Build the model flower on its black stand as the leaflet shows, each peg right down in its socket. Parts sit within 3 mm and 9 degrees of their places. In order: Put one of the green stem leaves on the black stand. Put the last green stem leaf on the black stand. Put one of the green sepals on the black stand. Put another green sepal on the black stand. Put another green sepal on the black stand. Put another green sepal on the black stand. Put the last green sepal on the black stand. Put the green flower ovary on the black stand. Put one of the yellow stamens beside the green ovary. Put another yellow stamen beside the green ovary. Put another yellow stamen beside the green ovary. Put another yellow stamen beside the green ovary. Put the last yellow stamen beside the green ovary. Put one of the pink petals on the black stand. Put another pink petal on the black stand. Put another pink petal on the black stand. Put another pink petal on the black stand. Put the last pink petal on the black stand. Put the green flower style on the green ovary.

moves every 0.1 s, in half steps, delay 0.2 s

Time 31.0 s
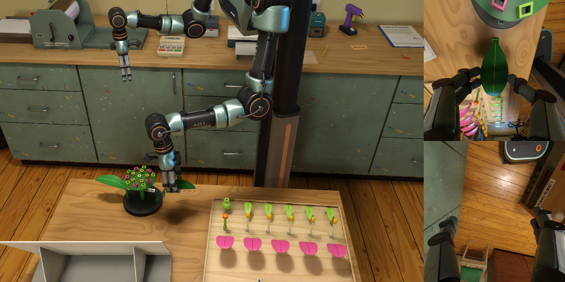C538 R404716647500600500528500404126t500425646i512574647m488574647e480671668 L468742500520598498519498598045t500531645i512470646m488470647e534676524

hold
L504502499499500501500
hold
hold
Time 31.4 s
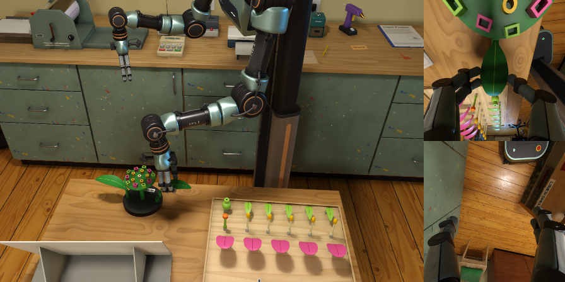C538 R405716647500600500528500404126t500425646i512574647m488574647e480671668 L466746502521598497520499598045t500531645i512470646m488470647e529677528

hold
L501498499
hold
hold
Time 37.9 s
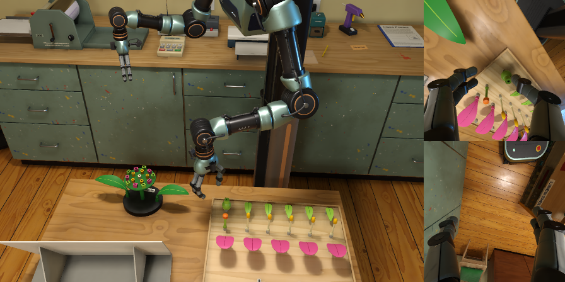C538 R405716647500600500528500404126t500425646i512574647m488574647e480671668 L504747497508600498585494552059t500538645i512463646m488463646e578665512

L603532486504570507500
L578534489504558507500
L545526494503536506500
L523516497500518503500
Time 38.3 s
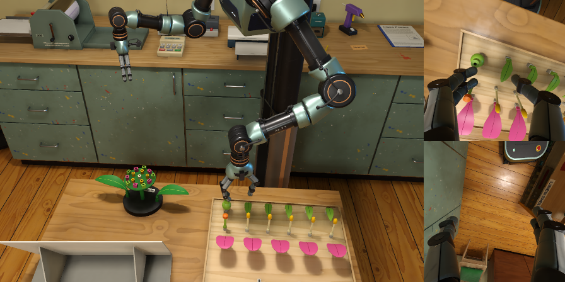C538 R405716647500600500528500404126t500425646i512574647m488574647e480671668 L528753494502600500600498503059t500538645i512463646m488463646e593650504

hold
hold
hold
hold
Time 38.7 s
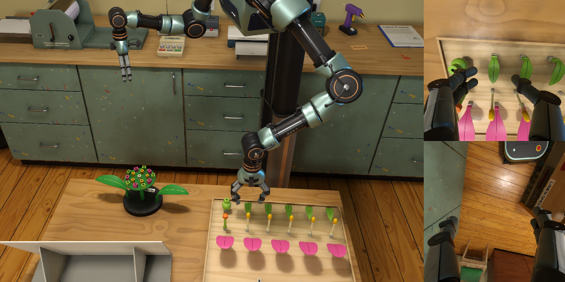C538 R405716647500600500528500404126t500425646i512574647m488574647e480671668 L531756493500600500600500491059t500538645i512463646m488463646e594649504

L500510500t500494500i500506500m500506500
L500520500t500488500i500512500m500512500
L500526500t500488500i500512500m500512500
L503524500t500492499i500506499m500506499
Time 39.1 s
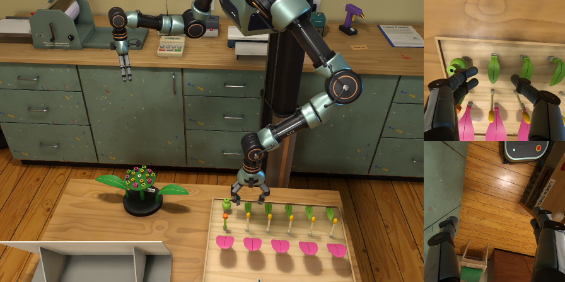C538 R405716647500600500528500404126t500425646i512574647m488574647e480671668 L531758493500600500600500492049t500533645i512468647m488467647e593651506

L501518501t500498500i500502500m500502500
L501512501t500492498i500506499m500506499
Lt500482494i500514496m500514496
Lt500496500i500503500m500503500
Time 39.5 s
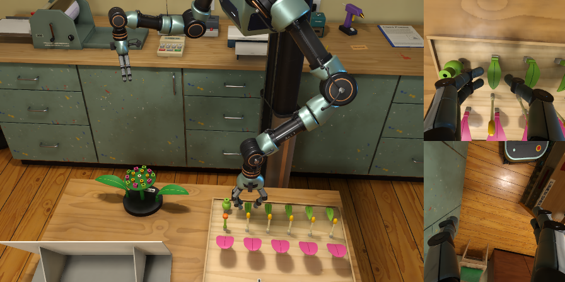C538 R405716647500600500528500404126t500425646i512574647m488574647e480671668 L531762493500600500600500492035t500526645i512474646m488474646e592654508

Lt500507502i500496501m500496501
Lt500510503i500494502m500494502
Li500496501
Lt500497501i500503501m500503501
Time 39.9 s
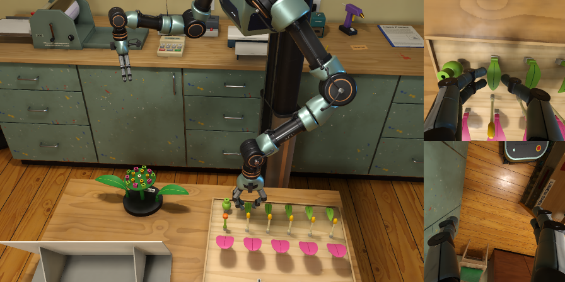C538 R405716647500600500528500404126t500425646i512574647m488574647e480671668 L531763493500600500600500492030t500524645i512477646m488477646e591655509

Lt500495500i500505500m500505500
Lt500494500i500505500m500505500
Lt500494500i500506500m500506500
Lt500495500i500505500m500505500
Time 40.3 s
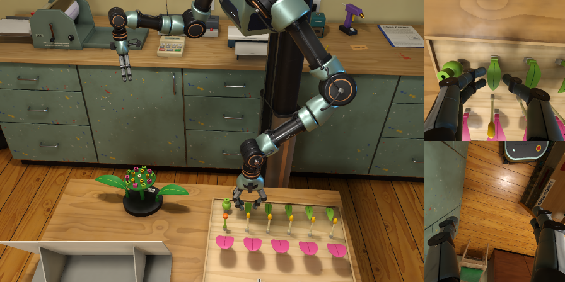C538 R405716647500600500528500404126t500425646i512574647m488574647e480671668 L531763493500600500600500492025t500521646i512479647m488480647e591655509

Lt500497499i500502499m500502499
Lt500495497i500504498m500503498
hold
Lt500494498i500505499m500504499
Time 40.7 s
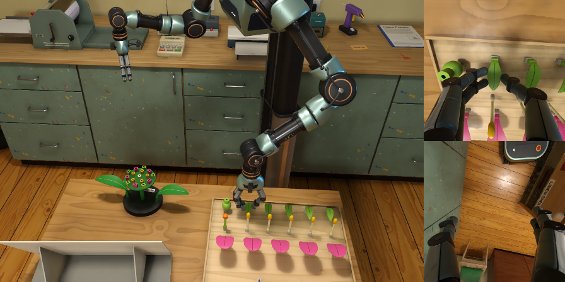C538 R405716647500600500528500404126t500425646i512574647m488574647e480671668 L531763493500600500600500492021t500519646i512481647m488482647e591654509

hold
hold
L501482501
L499464501500502500500
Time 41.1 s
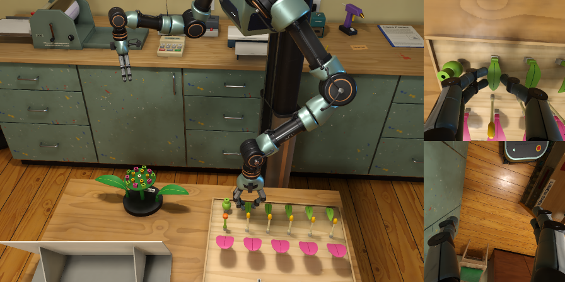C538 R405716647500600500528500404126t500425646i512574647m488574647e480671668 L531763493500600500600500492020t500518645i512481647m488482646e591654509

L487458504501508501500
L466460509501518501500
L428458517501536501500
L396454524501552501500
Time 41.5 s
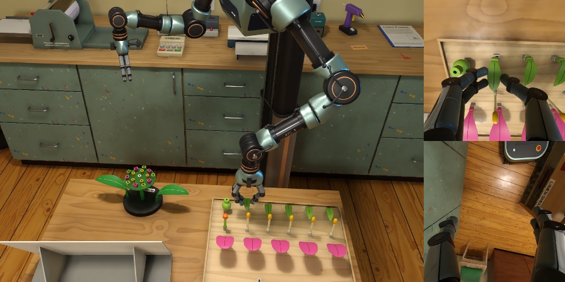C538 R405716647500600500528500404126t500425646i512574647m488574647e480671668 L528755494500600501599500485020t500518645i512481647m488482646e592651505

L374452526501564501500
L372454526501566501500
L367458524503568503500
L369462526503568506500
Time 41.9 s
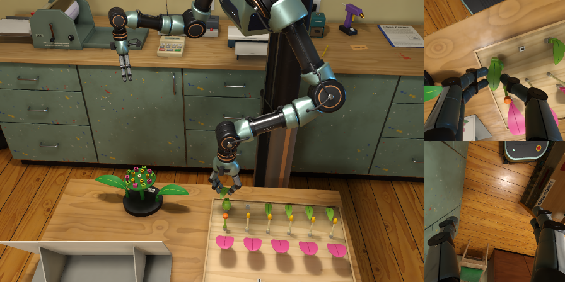C538 R405716647500600500528500404126t500425646i512574647m488574647e480671668 L504746499499600502584502446020t500518645i512481647m488482646e579664511

L369462526502570507500
L369458526500570506500
L370454524500570506500
L373452524501568504500
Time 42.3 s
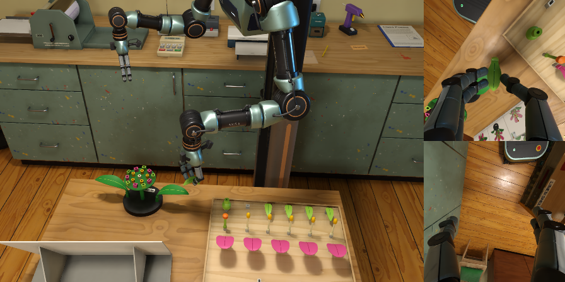C538 R405716647500600500528500404126t500425646i512574647m488574647e480671668 L479739503497600505553505415020t500518645i512481647m488482646e561673518

L370452524501570504500
L369456526500570506500
L370468530496570507500
L376478536493568507500i500506498
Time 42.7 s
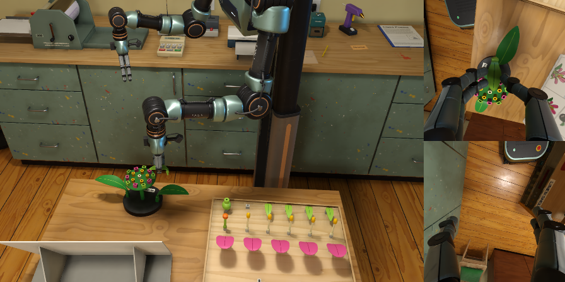C538 R405716647500600500528500404126t500425646i512574647m488574647e480671668 L451730508497600507506507400020t500518645i512481647m488482646e533677526

L389490540492564509500
L411500537489552509500
L449512523492532506500
L483518509496514504500
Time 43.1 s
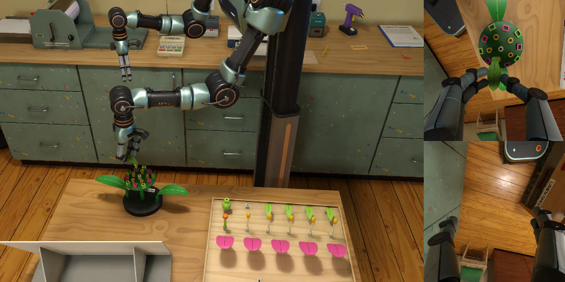C538 R404716647500600500528500404126t500425646i512574647m488574647e480671668 L424727516495600503456501410019t500518645i512482647m488482646e504669534

L501516501
hold
hold
hold
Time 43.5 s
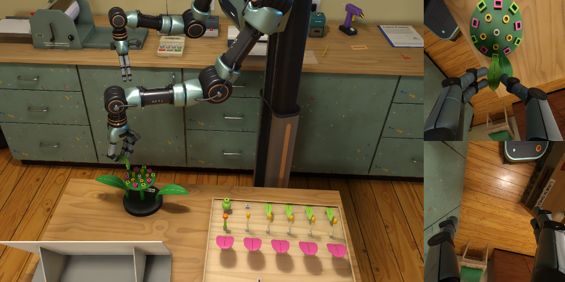C538 R405716647500600500528500404126t500425646i512574647m488574647e480671668 L421730517494600502450498413019t500518645i512482647m488482646e503668535

hold
hold
hold
hold
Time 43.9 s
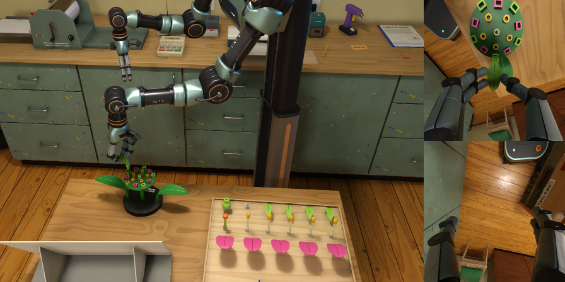C538 R404716647500600500528500404126t500425646i512574647m488574647e480671668 L421730518494600502450498413019t500518645i512482647m488482646e503668535

hold
L501498499
L500502497504500499500
L500504497506498497500
L501506496
L501506499501500499500
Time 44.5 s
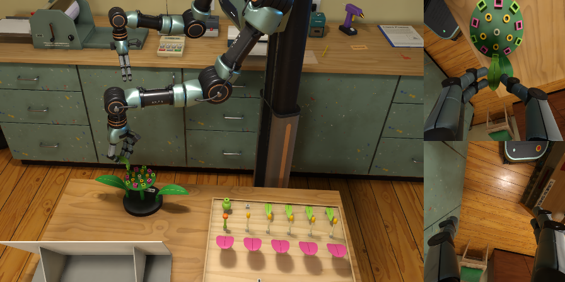C538 R405716647500600500528500404126t500425646i512574647m488574647e480671668 L421730517494600503450500413019t500518645i512482647m488482646e502668535

L503506500
L503508500
L504508499
L504508499
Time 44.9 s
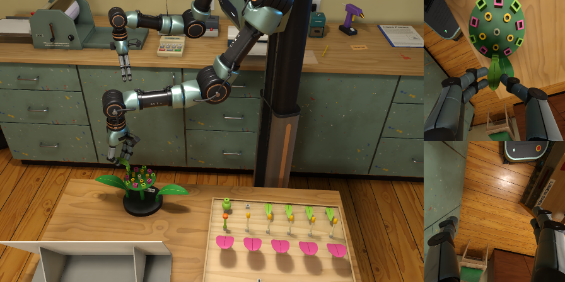C538 R405716647500600500528500404126t500425646i512574647m488574647e480671668 L421732517495600504451502413019t500518645i512482647m488482646e501667533

L504510499
L504510499
hold
hold
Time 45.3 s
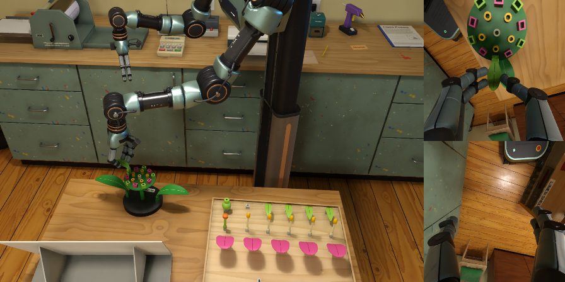C538 R405716647500600500528500404126t500425646i512574647m488574647e480671668 L421734517495600504451502413019t500518645i512482647m488482646e501667533

L503498500
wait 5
Lt500497499i500503499m500502499
Lt500499500i500501500m500501500
Lt500501500i500499500m500499500
Lt500503500i500497500m500497500
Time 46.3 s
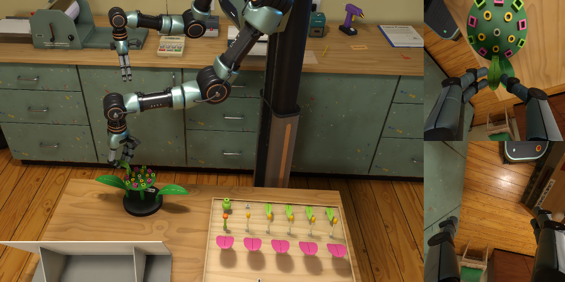C538 R405716647500600500528500404126t500425646i512574647m488574647e480671668 L421735517495600504451502413021t500519645i512481647m488482647e501667533

Lt500504500i500496500m500496500
Lt500505500i500495500m500495500
Lm500496500
hold
Lt500501500
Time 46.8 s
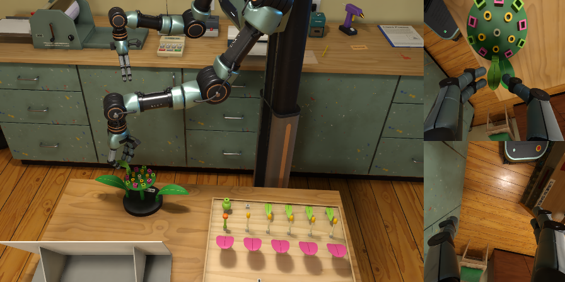C538 R405716647500600500528500404126t500425646i512574647m488574647e480671668 L421735517495600504451502413028t500523646i512477647m488478647e501667533

hold
L504492499
L504478499
L514474494500494500500
L537482488503484500500
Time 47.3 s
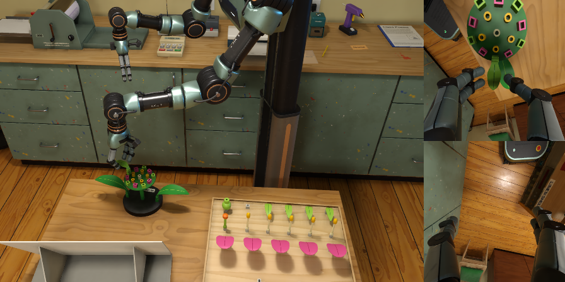C538 R405716647500600500528500404126t500425646i512574647m488574647e480671668 L421734517495600504451502413033t500525646i512475647m488476647e501667533

L566496481504470499500
L597510475504456499500
L618520470504448499500
L628526471504444496500
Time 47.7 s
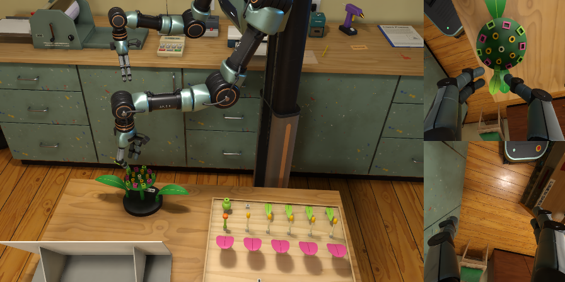C538 R404716647500600500528500404126t500425646i512574647m488574647e480671668 L430731514495600505465503406033t500525646i512475647m488476647e508671533

L628528474504444496500
L626530474503444497500
L626532474500442497500
L626532474500442497500
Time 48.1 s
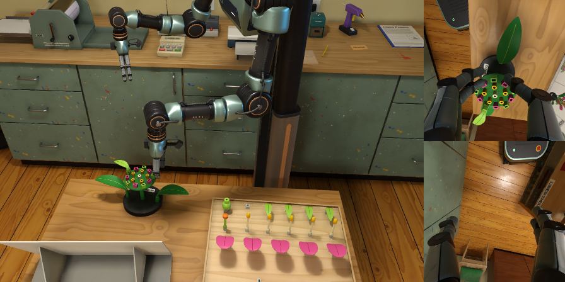C538 R405716647500600500528500404126t500425646i512574647m488574647e480671668 L460738508494600506510506401033t500525646i512475647m488476647e540677527

L628532474501442496500
L627530476501444496500
L628528477501444496500
L627524478500444497500
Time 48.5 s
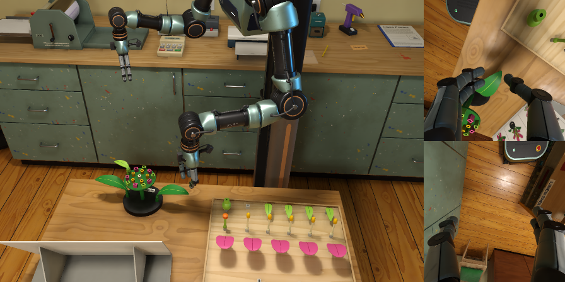C538 R405716647500600500528500404126t500425646i512574647m488574647e480671668 L487745502495600503550505414033t500525646i512475647m488476647e566672518

L627524478499442496500
L628526477500442494500
L626524477501444496500
L630524478500442497500
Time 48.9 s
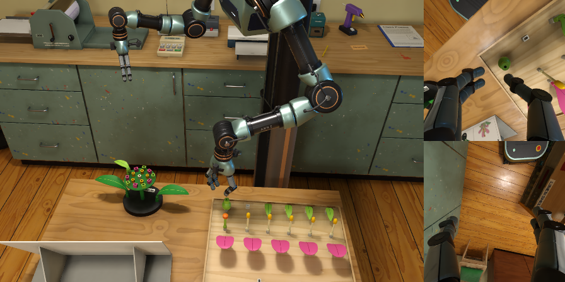C538 R405716647500600500528500404126t500425646i512574647m488574647e480671668 L513750498497600502581503441033t500525646i512475647m488476647e586658508

L624520478499444496500
L619518481499448496500
L597514483500458497500
L569508489501470499500
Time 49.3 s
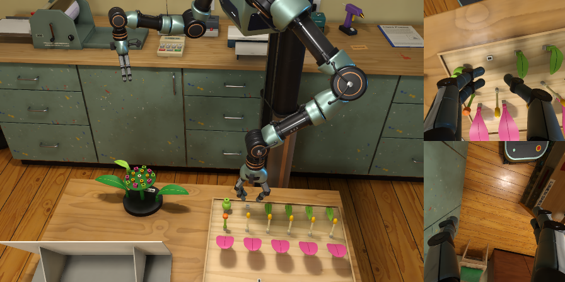C538 R405716647500600500528500404126t500425646i512574647m488574647e480671668 L539755493499600501597501477033t500525646i512475647m488476647e598642500

L537504494500482500500
L516500498
hold
hold
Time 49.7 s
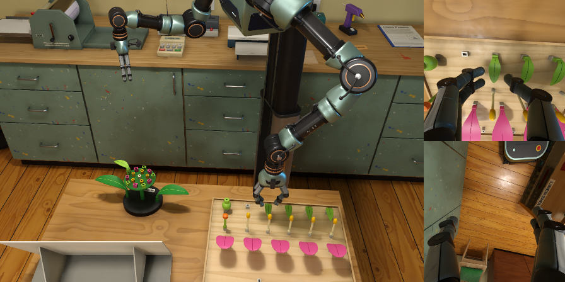C538 R405716647500600500528500404126t500425646i512574647m488574647e480671668 L549756491500600501600500492033t500525646i512475647m488476647e600637498

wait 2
L501500501
hold
L501508501
L501518501
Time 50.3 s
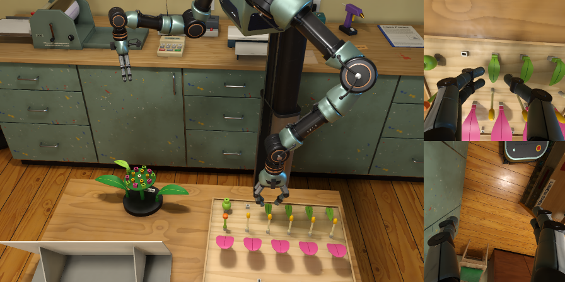C538 R405716647500600500528500404126t500425646i512574647m488574647e480671668 L549756491500600501600500492033t500525646i512475647m488476647e600637498

L501526501500502500500
L500524503
L501518501
L501512501
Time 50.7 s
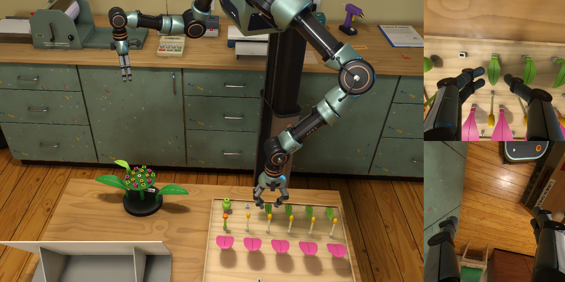C538 R405716647500600500528500404126t500425646i512574647m488574647e480671668 L549760491500600501600500491033t500525646i512475647m488476647e600641501

hold
hold
hold
Lt500495500i500506500m500505500
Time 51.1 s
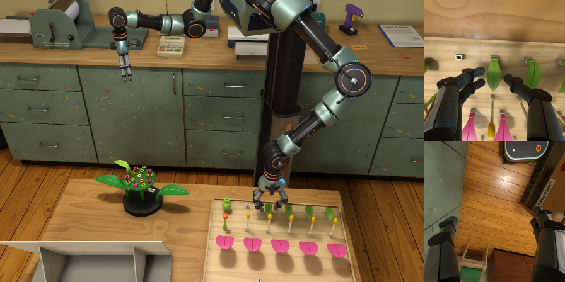C538 R405716647500600500528500404126t500425646i512574647m488574647e480671668 L549763492500600501600500491033t500525646i512475647m488476647e599644504

hold
Lt500495500i500506500m500505500
Lt500495500i500506500m500505500
Lt500499500i500501500m500501500
Lt500497498i500503498m500502499
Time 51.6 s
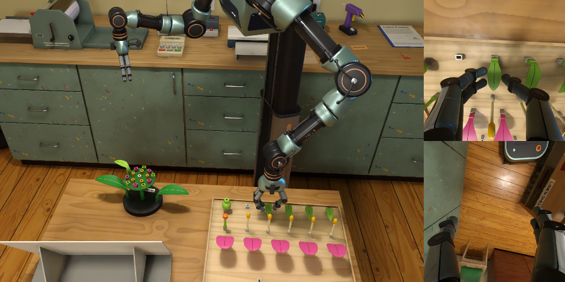C538 R405716647500600500528500404126t500425646i512574647m488574647e480671668 L549763492500600501600500491023t500521646i512480647m488480647e599644504

Lt500495498i500505498m500503499
hold
Lt500495499m500503499
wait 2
L501482501
L499464501
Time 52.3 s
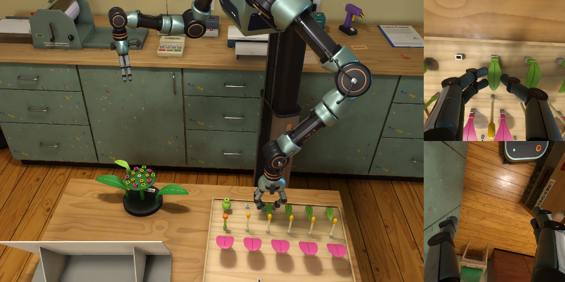C538 R405716647500600500528500404126t500425646i512574647m488574647e480671668 L549763491500600501600500491020t500519645i512482647m488483646e599644504

L486458503500502500500
L465464502500506500500
L429462504499514499500
L397458503499520499500
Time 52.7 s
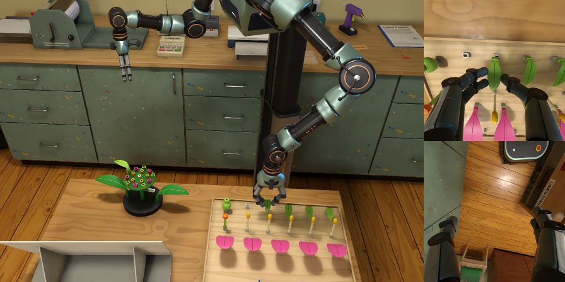C538 R405716647500600500528500404126t500425646i512574647m488574647e480671668 L547756492500600501599500490020t500519645i512482647m488483646e600639500

L377458503499522499500
L371460503500522500500
L367460505499524501500
L370462505499524501500
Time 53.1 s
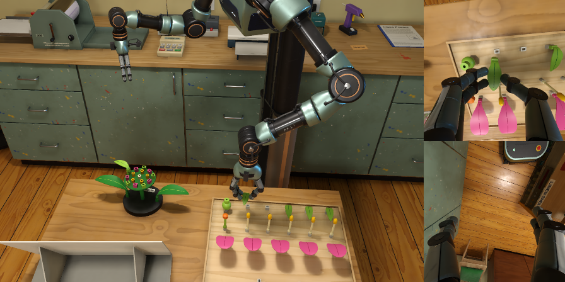C538 R405716647500600500528500404126t500425646i512574647m488574647e480671668 L525748492501600500597499476020t500519645i512482647m488483646e593646498

L369466503499522501500
L369470503499522504500
L369472503499522504500
L370468502497522503500
